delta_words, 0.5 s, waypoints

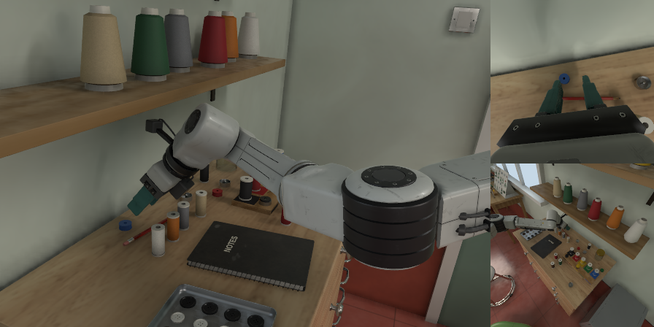R -175 374 714, -57 78 26, 40 -1 92, 39. Base. Camera 1281, 3 36 93, 100 -7 0

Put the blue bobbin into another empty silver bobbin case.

R left 35 down 18 near 6 ccw 5 tipleft 1
